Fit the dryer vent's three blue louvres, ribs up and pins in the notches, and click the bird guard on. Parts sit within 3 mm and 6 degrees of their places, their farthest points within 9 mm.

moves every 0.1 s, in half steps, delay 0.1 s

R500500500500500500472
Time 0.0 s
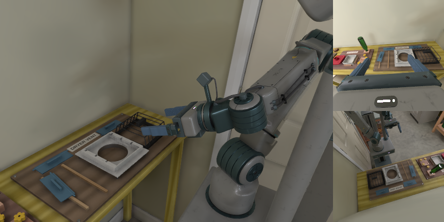C528 R493585396418540541546503589110e603539431

R497504503496502498500
R491510508490508498500
R481524515477516499500
R473538521463526499500
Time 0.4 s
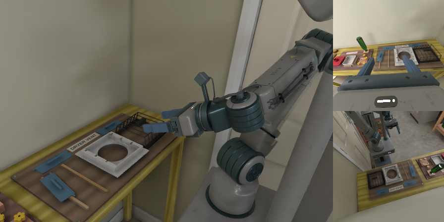C528 R492586397420543542549507587082e603539430

R467548526449536502500
R464552526439544506500
R465554525435548510500
R467552520436550511500
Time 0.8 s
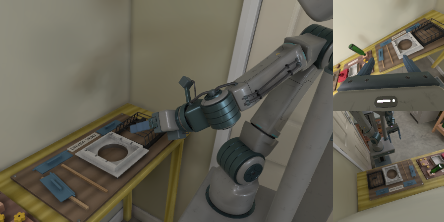C528 R485596402430557543569537562082e597535424

R470548518436550514500
R470546515437552515500
R473542515437554515500
R473542512440554516500
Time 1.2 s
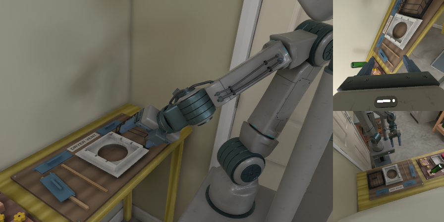C528 R479606405439570538578562511082e590531417

R473538509442554517500
R476536509443556516500
R476536509443558516500
R476536506444560517500
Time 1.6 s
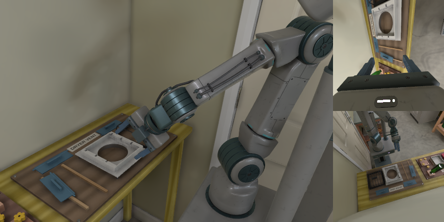C528 R473614408445578530563563455082e582529412

R476534506446560516500
R476532506447562514500
R477530508447562514500
R477530508447562514500
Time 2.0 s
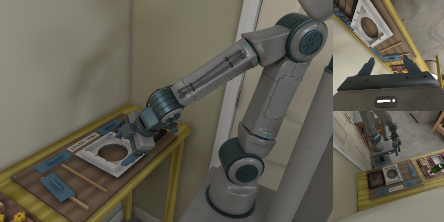C528 R468621409448582523527541413082e574527409

R479528507450560514500
R479526507453558512500
R483520505463548508500
R490514504474532505500
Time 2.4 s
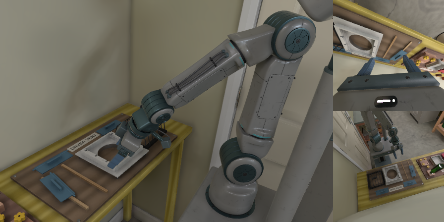C528 R464627410449585516484509402082e567526408

R496506501487516504500
R499502501496506501500
hold
R500500500500500500500
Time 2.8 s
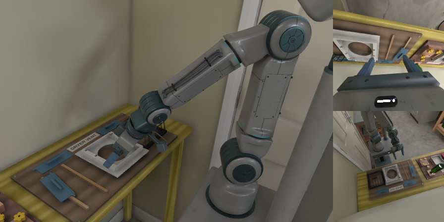C528 R463628411449585514473500404082e564526408

hold
hold
hold
R487504498500504500460
R472512497500508500460
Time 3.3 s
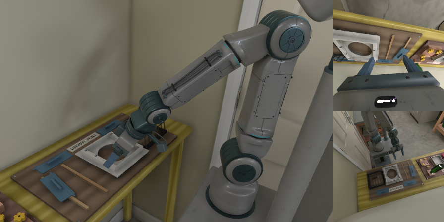C528 R463628411449585514473500404082e564526408

R445524494501516501470
R424532493501522501500
R408538491501526501500
R401542489500530503500e371526496
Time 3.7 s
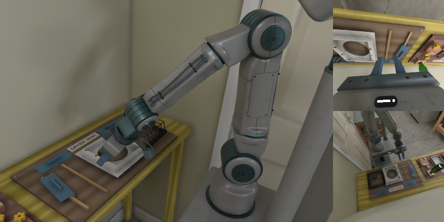C528 R453632410451585520463500407031e549527408

R398542489500530503500
R400540488500530503500
R404540489501528501500
R414536491501522501500
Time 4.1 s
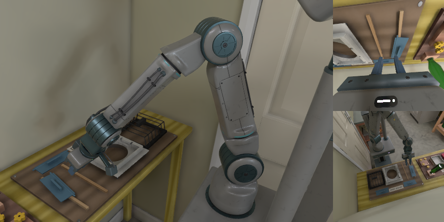C528 R432641407455584529445500417031e523534406

R435526490501514501500
R461516493
R482506498
hold
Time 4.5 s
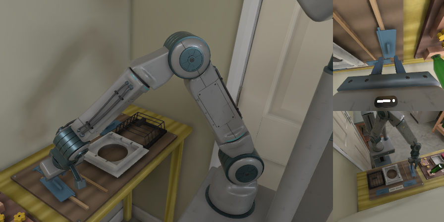C528 R418647405459584535436501423031e508542403

hold
hold
hold
hold
R500510500
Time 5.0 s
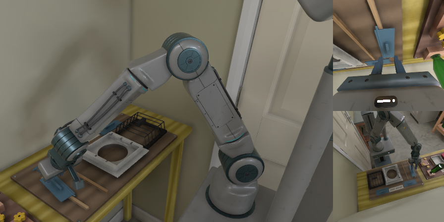C528 R417647405458584535436500423031e508542403

R500520503
R498532504
R497536506
R498532504
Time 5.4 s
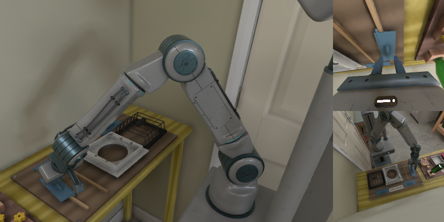C528 R417652406458584535436500423031e506544403

R500522503
R500510503
hold
hold
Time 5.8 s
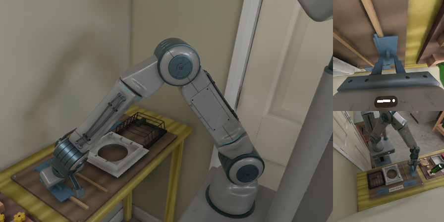C528 R417656407458584535436500423031e503546402

hold
hold
R500500500500500500469
hold
hold
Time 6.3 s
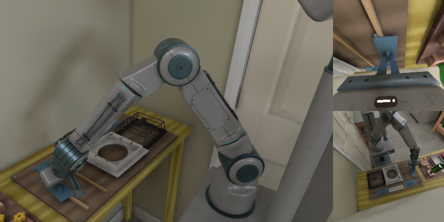C528 R417656407458584535436500423006e503546402

hold
R500492500
R500482500
R503460503499498501500
R507436507499496501500
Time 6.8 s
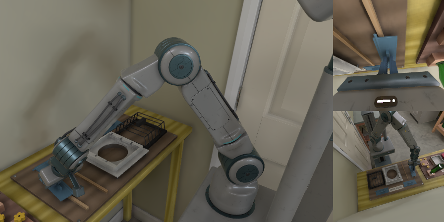C528 R417655407458584535436500423005e504545402

R515426519500482500500
R525438535500458500500
R531460545500444503500
R533482543497444503500
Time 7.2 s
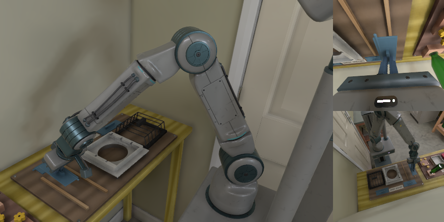C528 R419642410453584528448500415005e515538408

R530498537497448500500
R529502536500450500500
R526500533499456501500
R525500529499462501500e528502573
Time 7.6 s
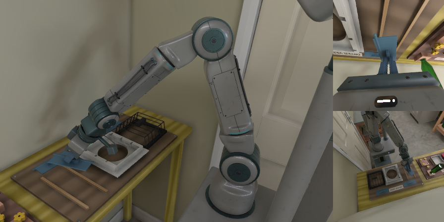C528 R426639418445583508483498401005e525533419

R521502527499466501500e525508578
R522504526500466500500e526514588
R525502529499464499500e530522601
R529500533497456500500e538536618
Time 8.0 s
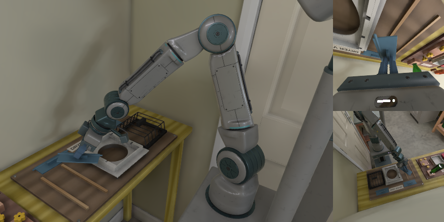C528 R431639424444582493508497400005e531535435

R532500536496450501500e546550633
R536500540497446503500e550568640
R544500549497436500500e559596654
R554498559497426500500
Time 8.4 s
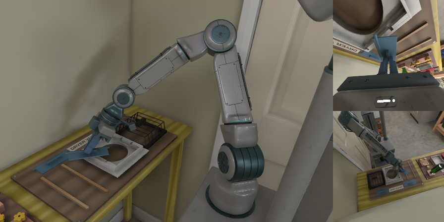C528 R437639431449582473541496409005e540544461

R561502569494424500500
R562508568494432500500
R551518556497454500500
R537526542501478499500
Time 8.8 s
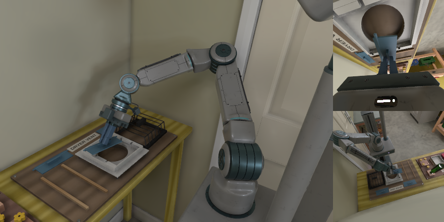C528 R449639444468580450580494440005e551568488

R521528525501492499500
R507524510
R500514503
hold
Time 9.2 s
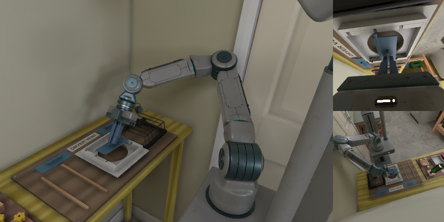C528 R454644450473580446586494449005e554574492

hold
hold
hold
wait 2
R500504500501502499500
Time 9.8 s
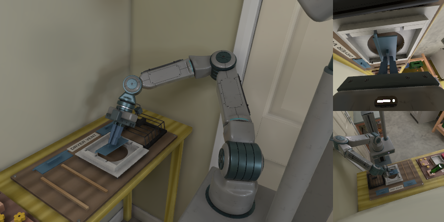C528 R454645450474580447586494448005e553574492

R499508499
R499510499
R500510500
R503508503
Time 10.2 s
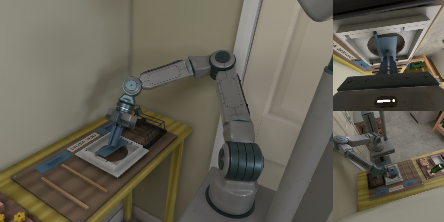C528 R453646450474581447585494448005e553574492

R504504504501500501500
R503506503504500502500
R501508499510500502500
R500512497511500503500
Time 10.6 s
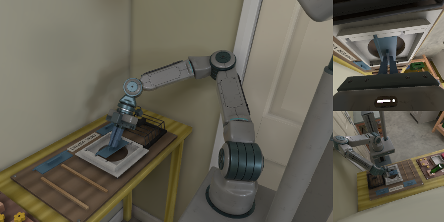C528 R454648451473582449585495448005e553574492

R500512497511500503500
R499510499
hold
R500502500500500500500
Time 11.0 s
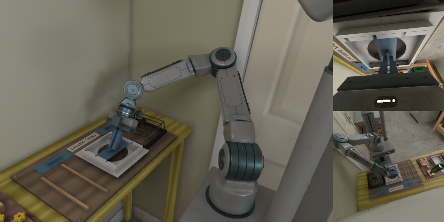C528 R454650450472584454585500448005e552571490

hold
R500502500500500500513
hold
hold
hold
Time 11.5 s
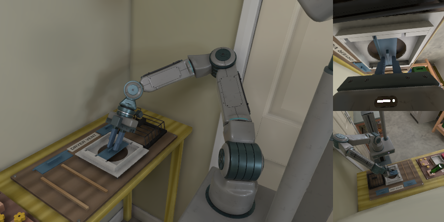C528 R454650450472584454585500448018e552571490

R500498500
R500488500
R497474500
R489458497500504500500
R475450491500512500500
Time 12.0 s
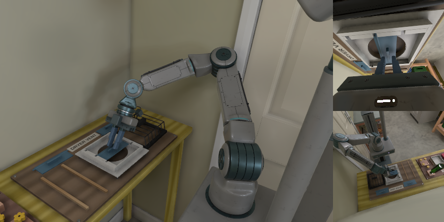C528 R454648450472584454585500448018e553570489

R452456485500532500500
R433472481499554501500
R418488478500570503500
R416496478500576503500
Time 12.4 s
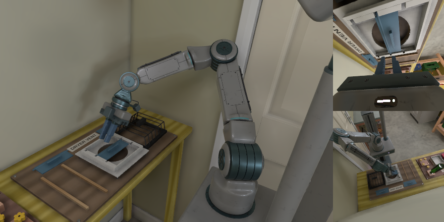C528 R445639447462584461572500431018e549561482

R417500480500578503500
R420498483500578503500e417426364
R428496486500572503500e422446369
R438496487501564504500e431464381
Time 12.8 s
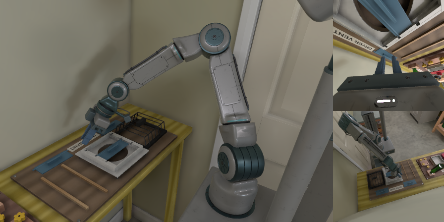C528 R428639443447583486526500403018e534544458

R444498490503560503500e435480391
R445502489501560501500e433494401
R445506489501560501500e433504409
R449516490503556503500
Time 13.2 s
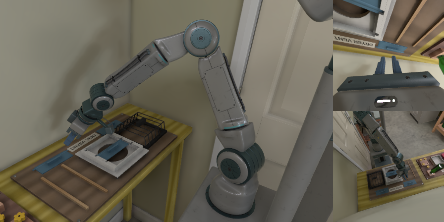C528 R416639440445583509482499402018e520540436

R454530489503552503500
R461540491503542503500
R472538494501524501500
R483528497
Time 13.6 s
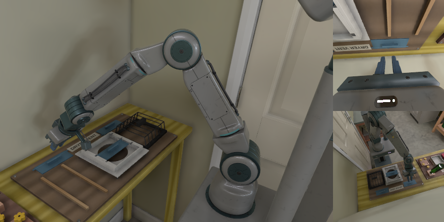C528 R406645438451582529449500414018e506544422

R494512500500502500500
R499504499
hold
hold
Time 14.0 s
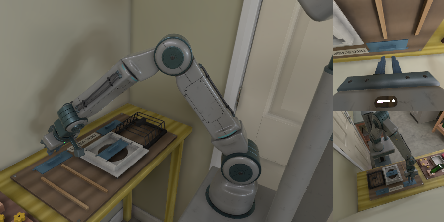C528 R404648437452582531445500416018e502547420

hold
R500502500500500500540
R499506501500500500540
R499508501500500500540
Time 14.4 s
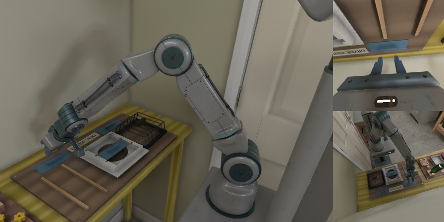C528 R404649437452582531445500416048e502547420

R499508501500500500519
R501510501
R500514503
R496528504
